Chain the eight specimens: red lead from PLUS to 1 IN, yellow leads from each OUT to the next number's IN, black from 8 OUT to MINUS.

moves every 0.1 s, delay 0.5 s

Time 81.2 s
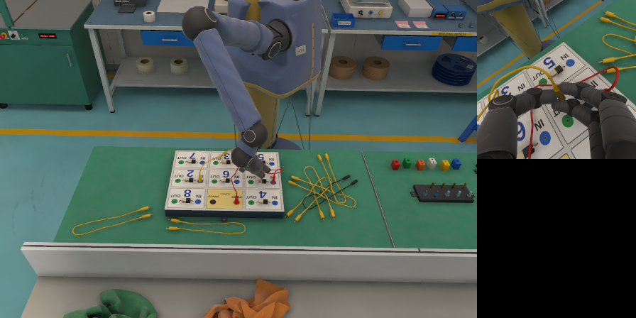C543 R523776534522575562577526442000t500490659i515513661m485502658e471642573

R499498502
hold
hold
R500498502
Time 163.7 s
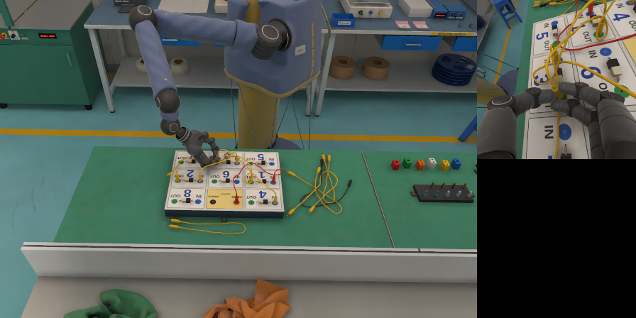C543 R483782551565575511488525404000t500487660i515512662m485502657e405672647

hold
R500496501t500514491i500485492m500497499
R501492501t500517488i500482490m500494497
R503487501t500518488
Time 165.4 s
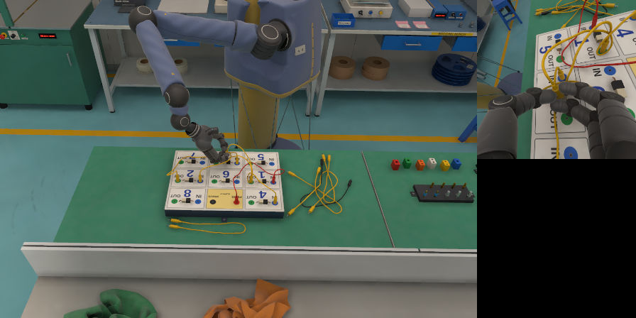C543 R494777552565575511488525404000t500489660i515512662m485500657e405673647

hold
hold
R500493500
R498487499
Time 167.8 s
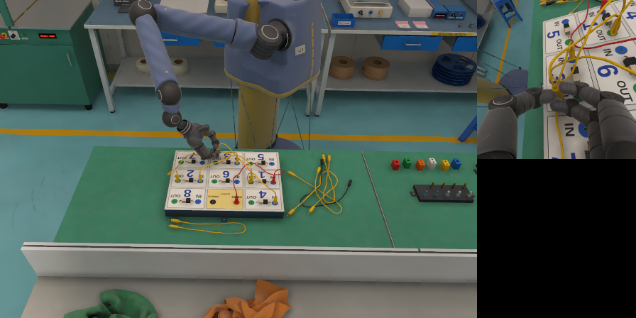C543 R483779559564576511487525404000t500489660i515512662m485500657e405669655

R506496498
hold
hold
R497501500499500501500
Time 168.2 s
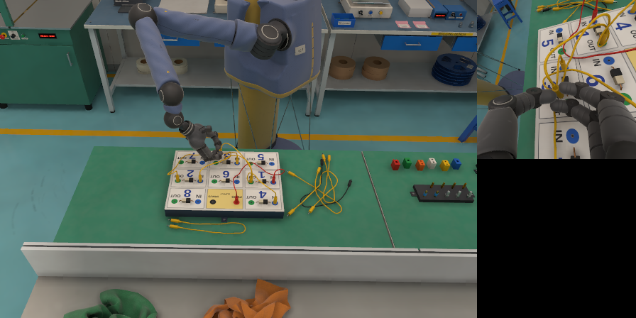C543 R486776553564576511487525404000t500489660i515512662m485500657e405671650

R494503499499500503500t500514491i500483491m500497498
R492504499499500504500t500512492i500484492m500498499
R491506499499500505500t500511492i500485492m500499499
R494508500500500504500t500511493i500486493
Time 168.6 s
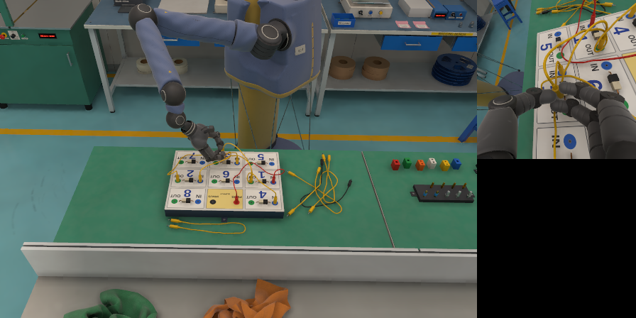C543 R488775552564576511487525404000t500489660i515512662m485500657e405671649

R498508501500500502500t500510493
Rm500499500
R501500501t500510494
Ri500487494
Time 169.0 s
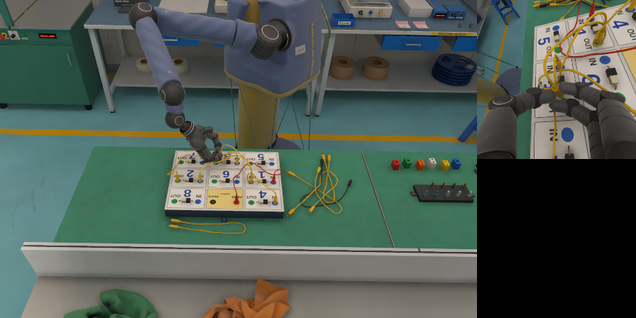C543 R485777552561579510487523404000t500489660i515512662m485500657e406669648

Rt500509494m500499500
R501499500m500500499
R501502500
R501505501
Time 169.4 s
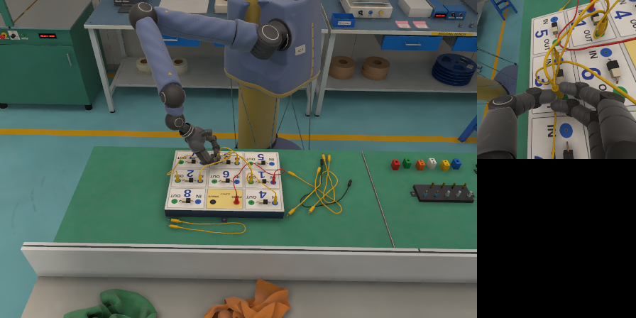C543 R484780552559580510486523404000t500488660i515512663m485501657e406669647

R500505501m500499500
R500503501
R499501500
R499501499
R498501499
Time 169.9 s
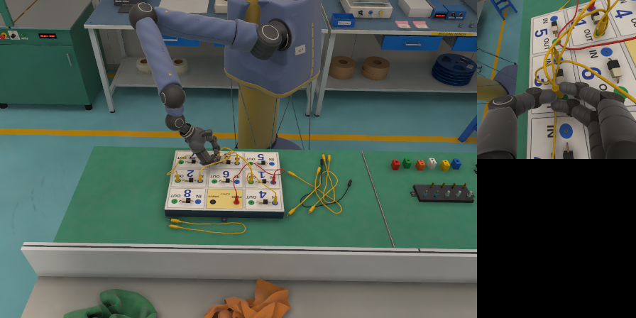C543 R484781552559580510486522404000t500488660i515512663m485501657e406669647

R497500499
R496500499
R496500499
R496501499
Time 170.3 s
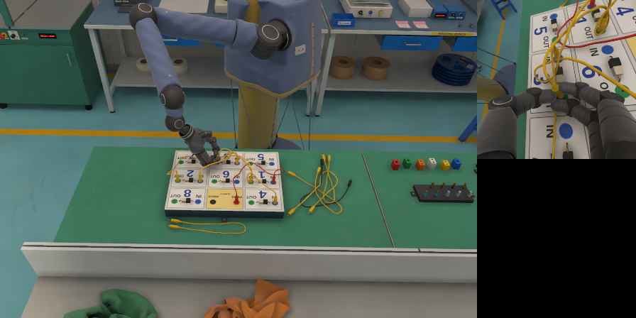C543 R483782552559580510486522404000t500488660i515512663m485501657e406669647

R496501499
R497501499
hold
hold
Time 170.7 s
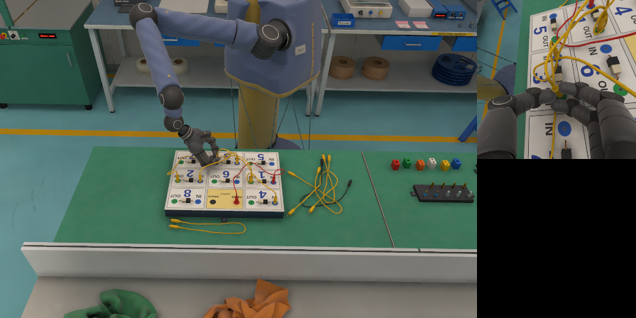C543 R482782551559580510486522404000t500488660i515512663m485501657e406669646

hold
R500499501499500504500t500515490i500483491m500496498
R500499501499500507500t500521484i500478486m500491494
R500501501499500509500t500523483i500476485
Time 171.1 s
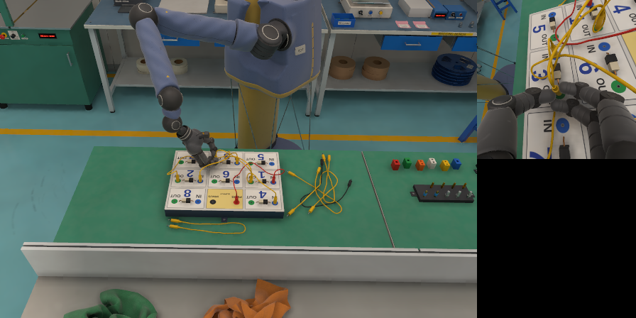C543 R481782550559580510486523404000t500487661i515512663m485501657e406669646

R499502500498501510500m500491494
R499504500498501510500
R500506500499500509500
R500508501
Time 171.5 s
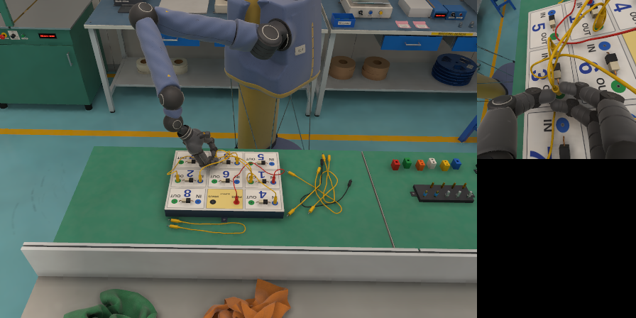C543 R481782551556582510486521403000t500487661i515513663m485500657e407668646

R500510501
R500511501
R500509501
hold
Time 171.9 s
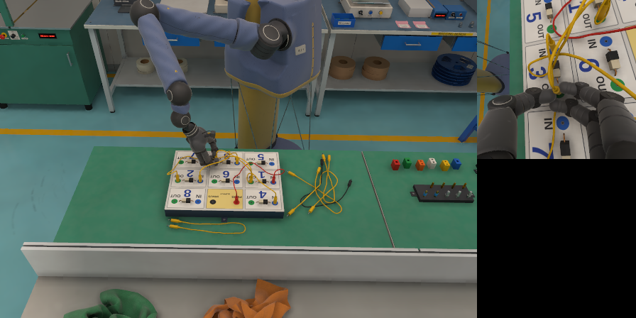C543 R481783551546589507483517403000t500488660i515513663m485499657e408664644

hold
R500503500t500519487i500478488m500495496
R501499500t500507493i500490493m500506500
R501497500t500493500i500504497m500519503
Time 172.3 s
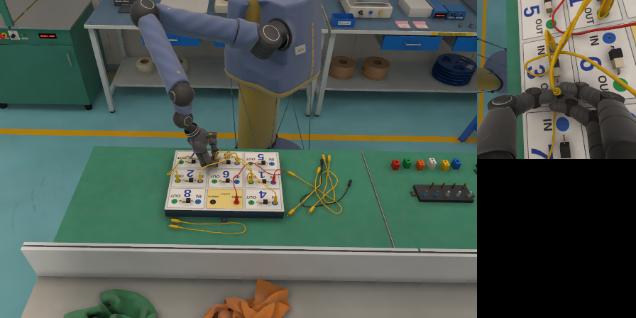C543 R481785551544590507483516403000t500488659i515513662m485498656e409664643

R501496500t500488501i500509498m500517503
Rt500488502i500510499m500517504
Rt500492500i500507500
Rt500498499i500502500m500506501
hold
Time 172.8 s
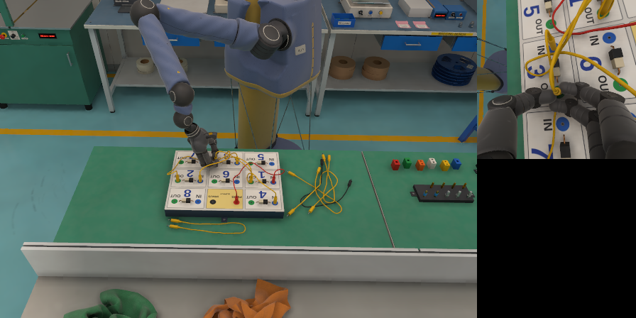C543 R481785551543590508482517403000t500488659i515513662m485499656e409664643

R500497500t500501500
R496489500
R493477500
R493460500499498500500
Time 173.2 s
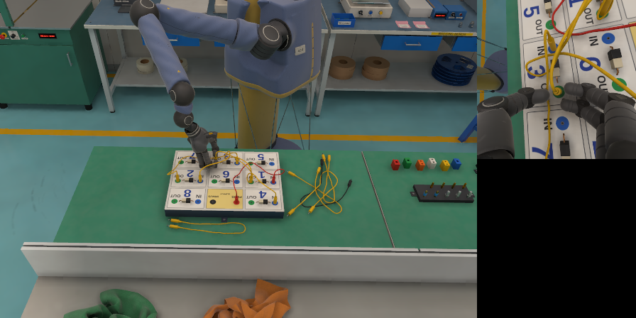C543 R481784551543590508482517403022t500476659i515522660m485519660e409663643

R498449500497493500500
R515454500494483500500
R534467500491474500500
R545481499489467499500
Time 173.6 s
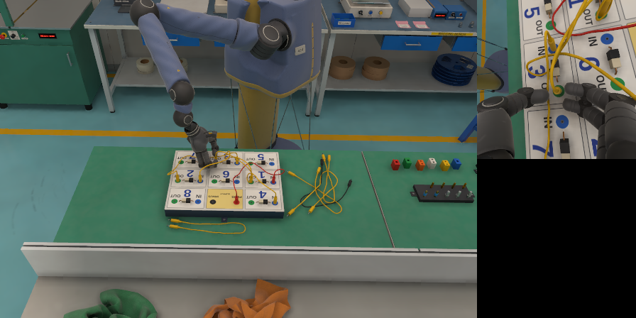C543 R480782550543590508482517403023t500477659i515522660m485522660e409662644

R547491499488464498500
R546497500488463497500
R544499501488463497500
R542499501488462497500
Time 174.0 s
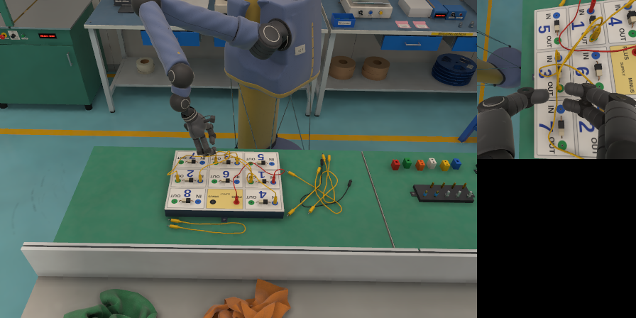C543 R481763550542591508495511401023t500477659i515522660m485522660e412653648

R541498501488461496500
R540498501488461495500
R539498501489461494500
R538499501489461494500
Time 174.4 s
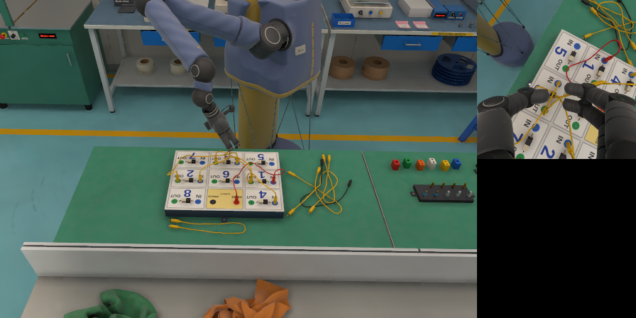C543 R500758550538592513546493412023t500477659i515522660m485522660e417648636

R537499501489460494500
R537499501490461493500
R537499501491461493500
R535498501491461492500
